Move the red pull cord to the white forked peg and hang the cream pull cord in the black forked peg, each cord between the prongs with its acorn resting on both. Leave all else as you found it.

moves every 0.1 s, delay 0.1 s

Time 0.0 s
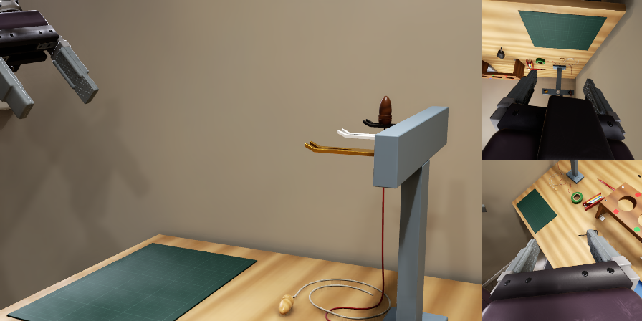C511 R434506344552573545556511418094e393396321 L439519439560573469553492584094e390409447

hold
B505501495
B518502482
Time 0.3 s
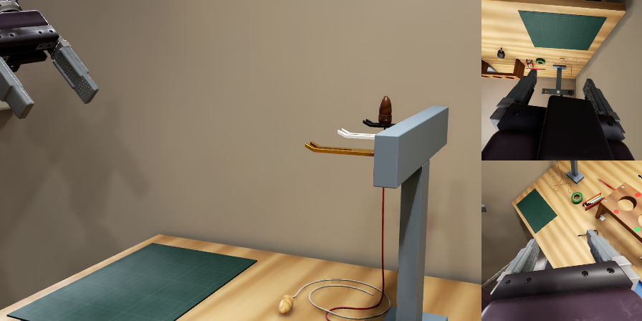C511 R434505343552572545556511418094e394396321 L440518438560573468554492584094e391409447

R501500500 L501500500 B534502465
B546503452
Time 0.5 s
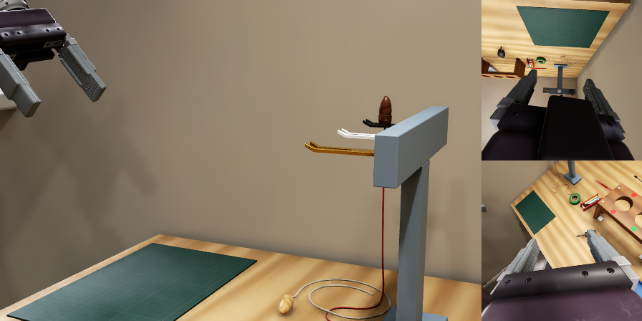C511 R437505341555572543552510415094e398396321 L447518436559573466557492582094e400409446

B551503446
B549503449
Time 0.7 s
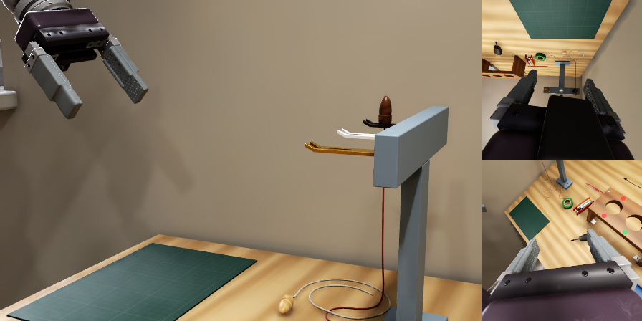C511 R450506337557573537544511411094e404396320 L468519430555574460565493576094e417409445

R498499499 B539502460
B523502476
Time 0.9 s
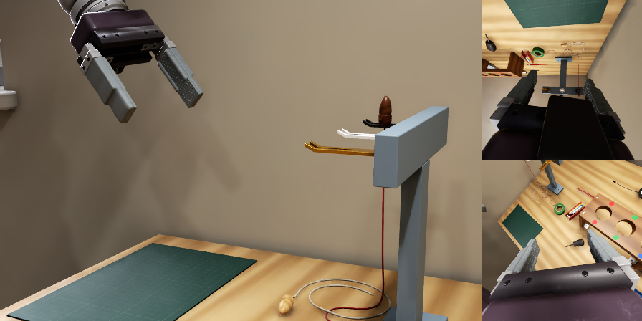C511 R455506334559573534540511409094e409396319 L477520426553574458568493573094e429409443

hold
hold
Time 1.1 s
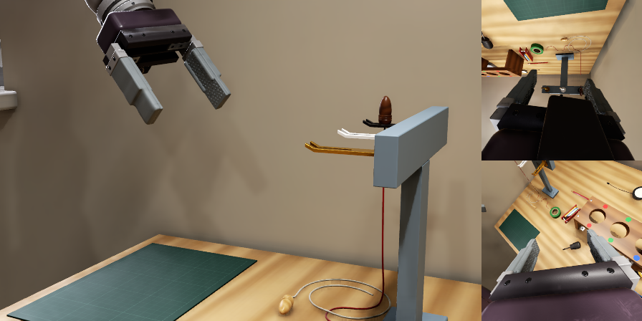C511 R456506332560573534538511408094e410396319 L480519425552574457569492572094e432409442

hold
hold
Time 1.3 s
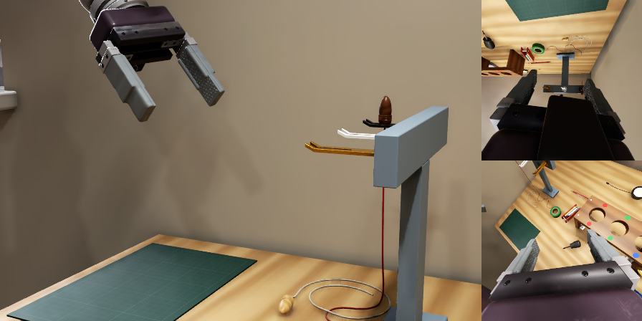C511 R453505333560572534538511408094e410396319 L477518425553573457569492572094e432409442

hold
hold
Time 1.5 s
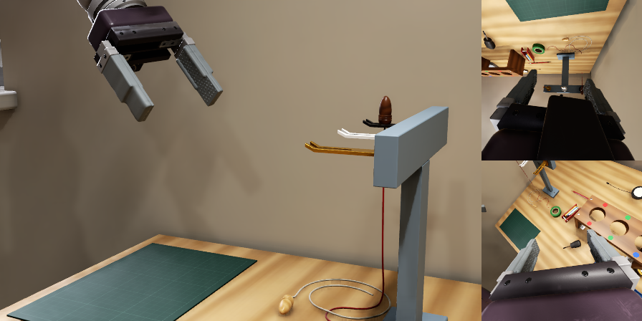C511 R455506333560573534539511408094e410396319 L479519425553573457569492572094e432409442

hold
hold
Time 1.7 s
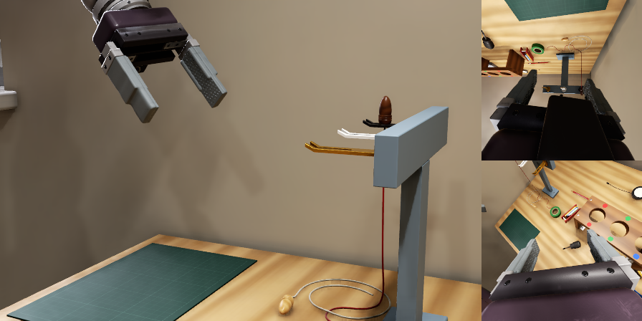C511 R455506333560573534539511408094e410396319 L479519425553573457569492572094e432409442

hold
hold
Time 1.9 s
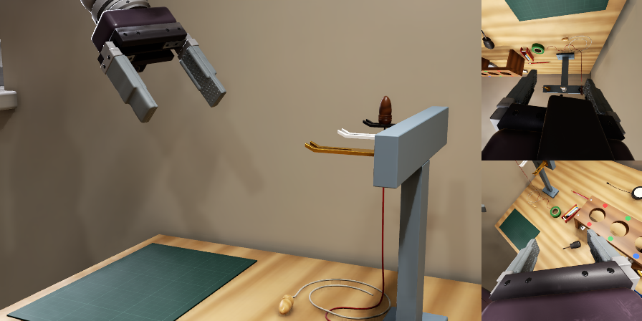C511 R455506333560573534539511408094e410396319 L478519425553573457569492572094e432409442

L502499499502503499500
L504499499504506498497
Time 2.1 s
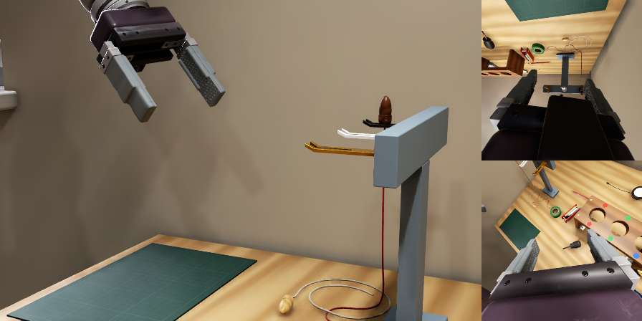C511 R455506333560573534539511408094e410396319 L479519425553574457570491571094e432409442

L507498499506509496500
L508497498508512494500
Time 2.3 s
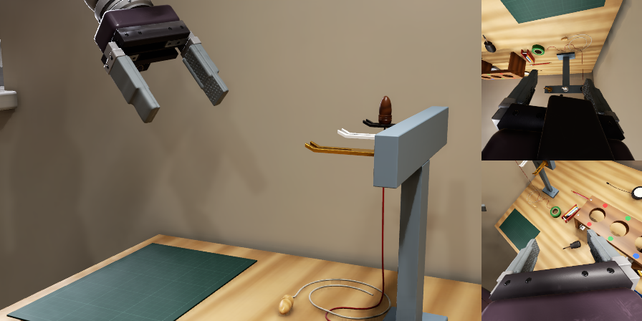C511 R455506333560573534539511408094e410396319 L481519425552574457575485564091e433409442

L509496497510514493500
L510496497510514493495
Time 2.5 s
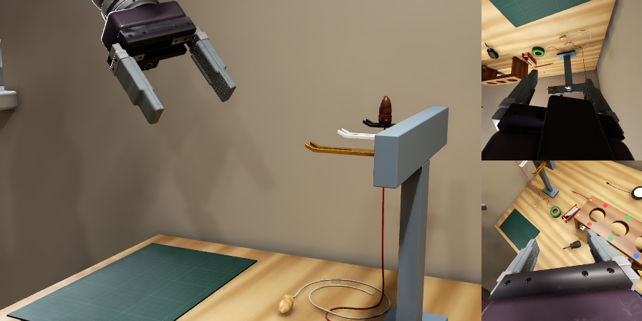C511 R455506333560573534538511408094e410396319 L483518424551575457581476554086e433409441

L511496498510514494500
L511496498510515494500
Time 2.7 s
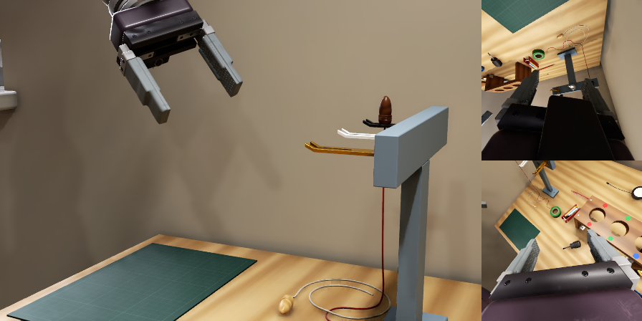C511 R455506333560573534538511408094e410396319 L485517423550575457584469544086e433409440

L511497498510515493500
L510497498510515493496
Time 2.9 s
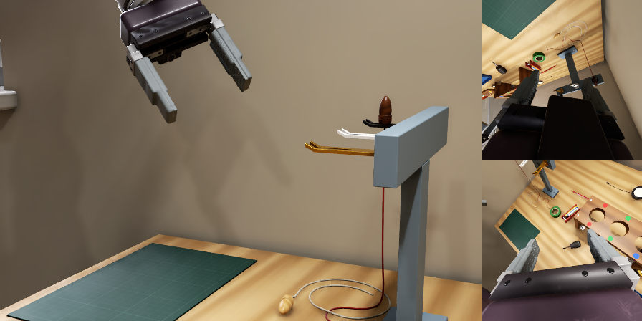C511 R455506333560573534538511408094e410396319 L487517423549576457587464535086e434409439

L510496498510515493500
L510496498510515493497
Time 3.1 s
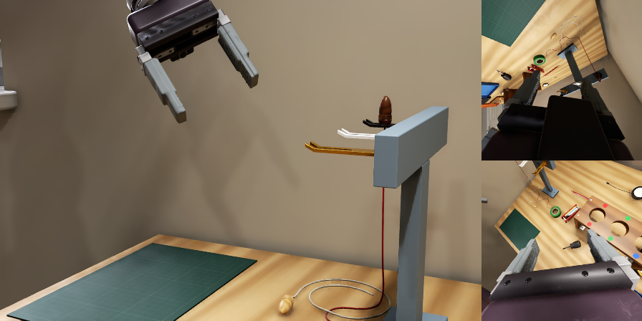C511 R455506333560573534538511408094e410396319 L490516423548577457588456519079e434409438

L511496498510514493500
L511496498510514493500
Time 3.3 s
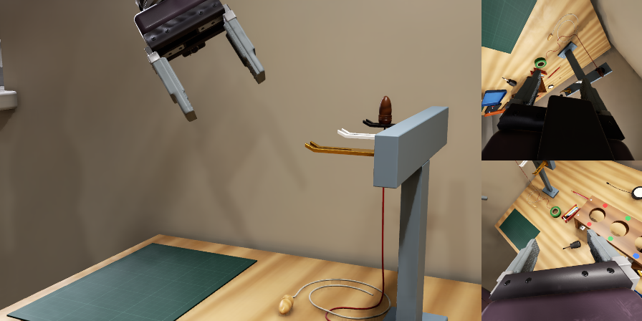C511 R455506333560573534538511408094e410396319 L491516422547577458587452510079e434409437

L511496498510515493500
L510496498511515493496
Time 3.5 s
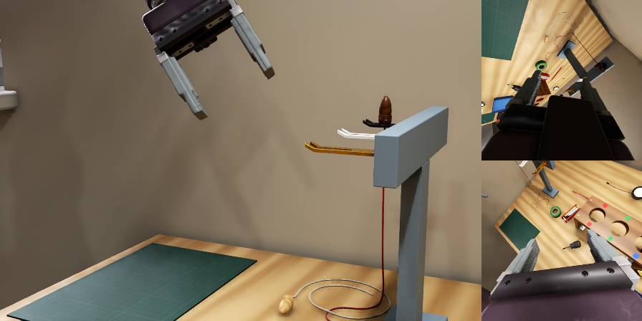C511 R455506333560573534538511408094e410396319 L494515422547578458585447497079e435409436

L510496498511514493500
L511496498510514493497
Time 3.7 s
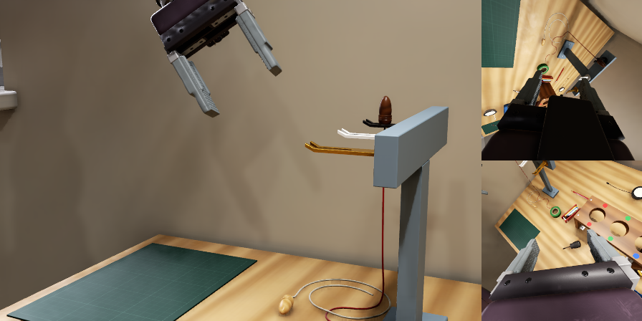C511 R455506333560573534538511408094e410396319 L496514421546579460581444484075e435409435

L511497498510515494500
L510496498510515494500
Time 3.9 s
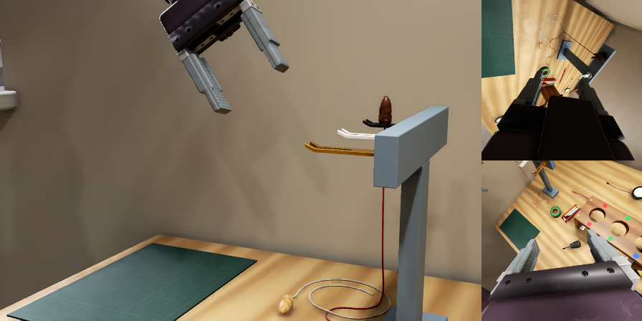C511 R455506333560573534538511408094e410396319 L499514421545580460576442471072e436409435

L510496498510515493500
L510497498510515493496
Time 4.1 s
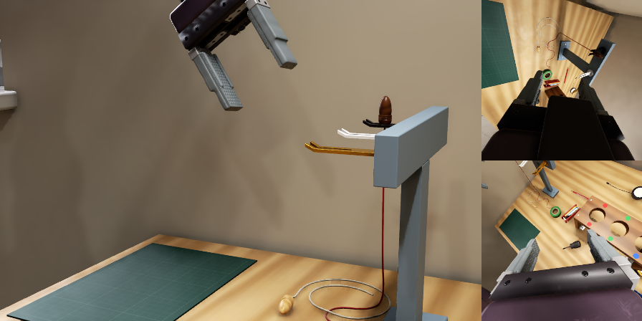C511 R455506333560573534538511408094e410396319 L501513421545580461569441458072e437409434

L511497498510514493500
L511496498510514493497
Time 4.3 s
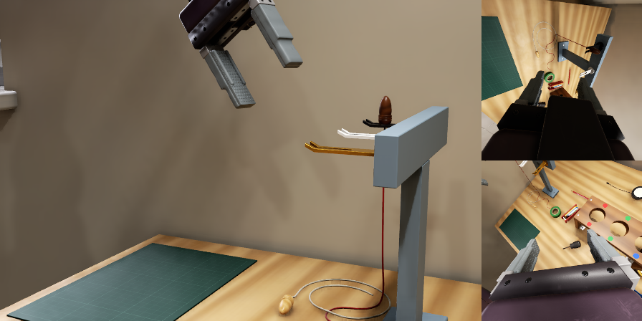C511 R455506333560573534538511408094e410396319 L504513420545581462559441445065e437410434

L510496498510515493500
L511496498510515493500
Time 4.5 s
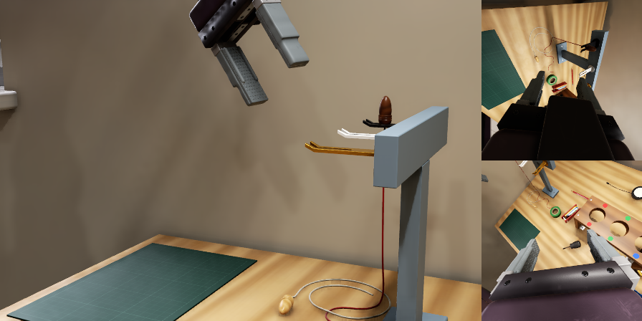C511 R455506333560573534538511408094e410396319 L506512420545581463552443437065e438410433

L511496498510514493500
L510496498510514493496
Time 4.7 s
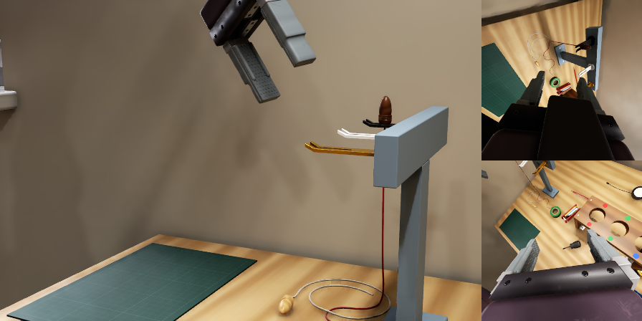C511 R455506333560573534538511408094e410396319 L508512419545582464542445428065e439411432

L510496498511515493500
L510496498511515493497
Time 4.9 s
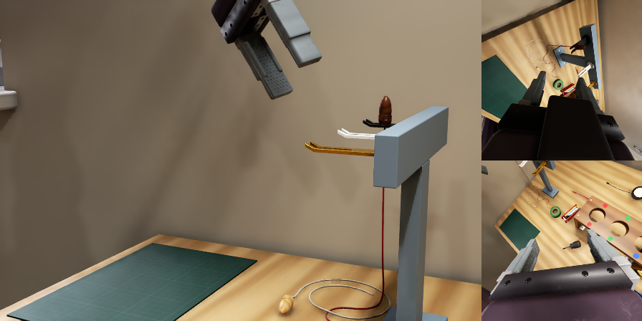C511 R455506333560573534538511408094e410396319 L510511419545582465531449420061e439411432

L511496498510514493500
L511496498510514493500
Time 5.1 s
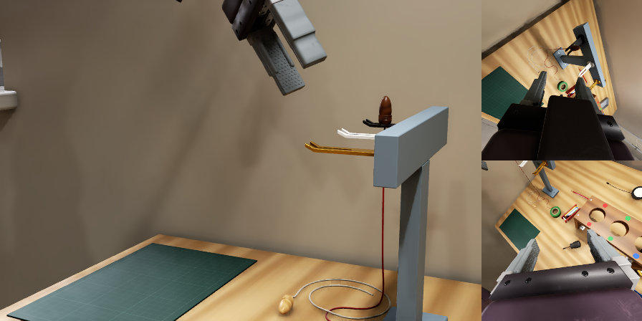C511 R455506333560573534538511408094e410396319 L513511418546582467519454413058e440412431

L511496499510515493500
L511495499510515493496
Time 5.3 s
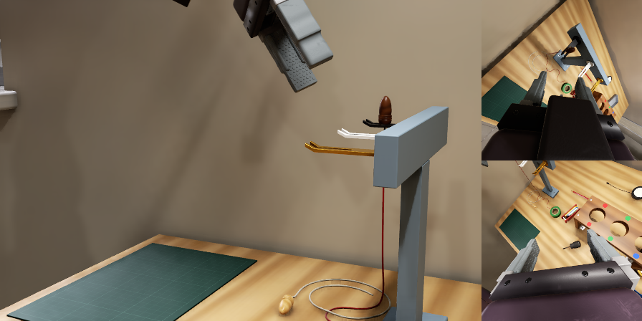C511 R455506333560573534538511408094e410396319 L515510418546583468507460409058e441412431

L510496498510514494500
L510496498510514493500
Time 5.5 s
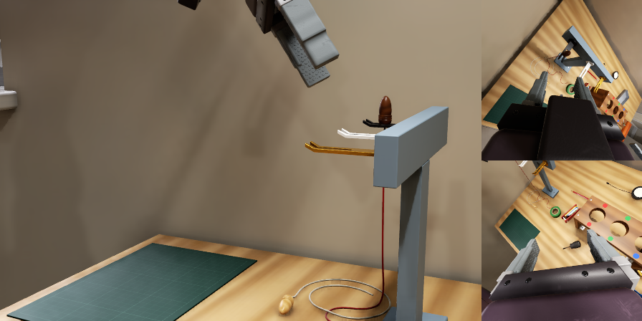C511 R455506333560573534538511408094e410396319 L518509418547583469493468405054e441413430

L511496498510515493500
L511495498510515493495
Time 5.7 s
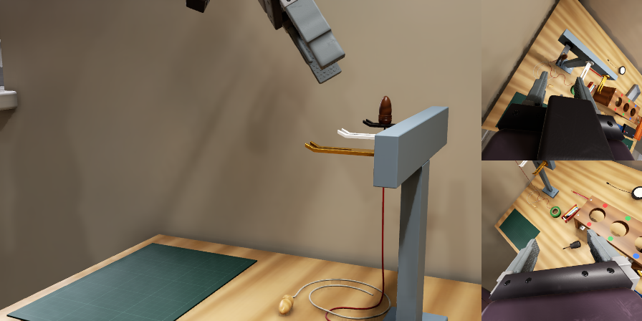C511 R455506333560573534538511408094e410396319 L520509417547583469484474405054e442413430

L511495498511514493500
L511496498511514493500
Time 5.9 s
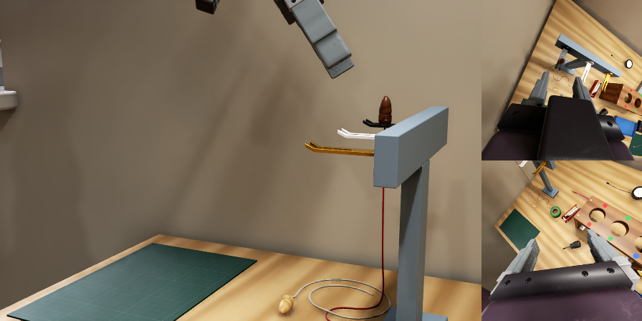C511 R455506333560573534538511408094e410396319 L523508417548582471473482405049e443414429

L510496498510514493500
L510496498509513494497
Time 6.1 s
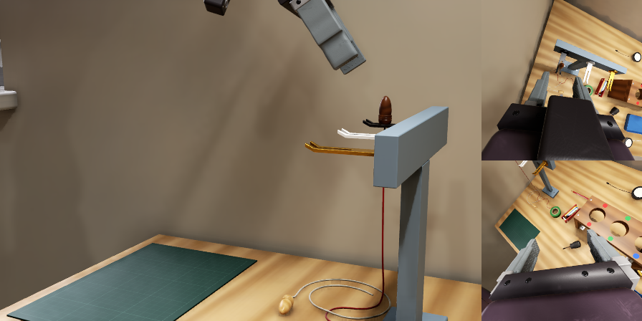C511 R455506333560573534538511408094e410396319 L525507416549582472462491408049e443415429

L507496499507510495500
L504497499505507497500
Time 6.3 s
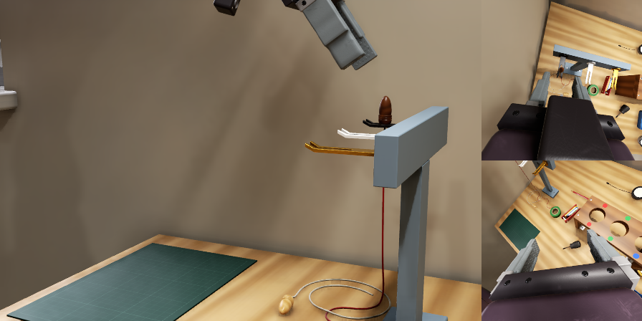C511 R455506333560573534538511408094e410396319 L527507416550582472454498411046e444415428

L502498500502504498500
hold
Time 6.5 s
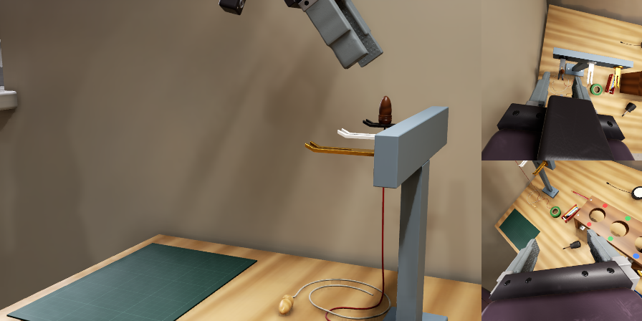C511 R455506333560573534539511408094e410396319 L528507416550582472451500413046e444416428

hold
hold
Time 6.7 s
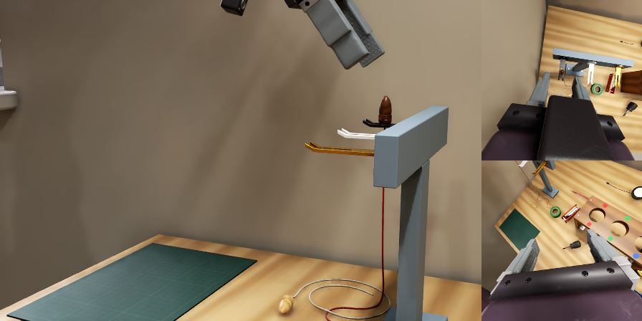C511 R455506333560573534539511408094e410396319 L528507416550582472452500413046e444416428

hold
hold
L498498500
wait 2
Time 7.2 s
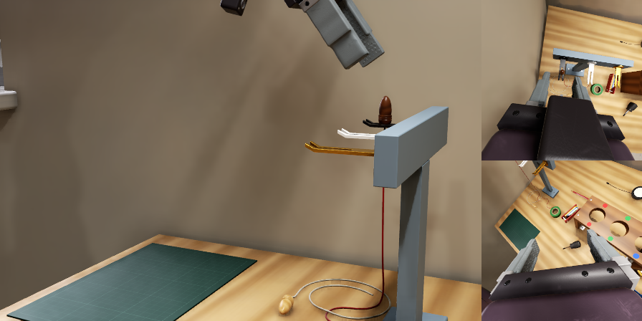C511 R455506333560573534539511408094e410396319 L528506416550582472452500413046e444416428

hold
L501505498500500500496
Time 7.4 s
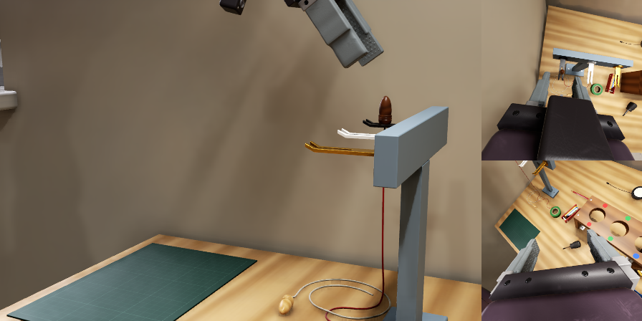C511 R455506333560573534539511408094e410396319 L527506416550582472452500413046e444416428

L504512496501500500489
L508518493
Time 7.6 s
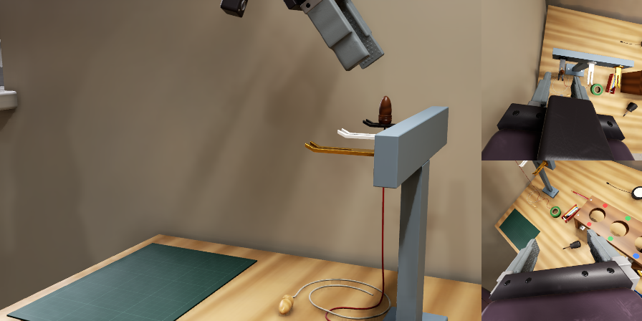C511 R455506333560573534538511408094e410396319 L529510415550582472452500413035e446417428

L510520492500500500497
L509519493
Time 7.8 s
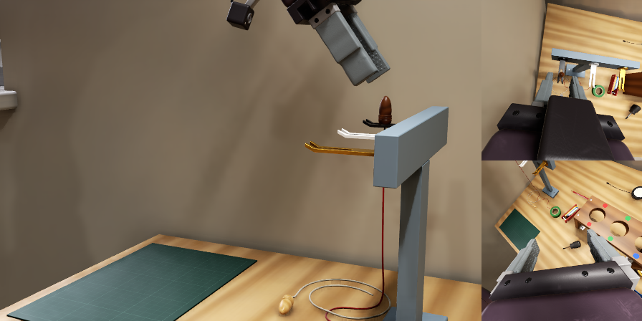C511 R455506333560573534538511408094e410396319 L531513414550582472451500413032e449421427

L507515495
L506511496
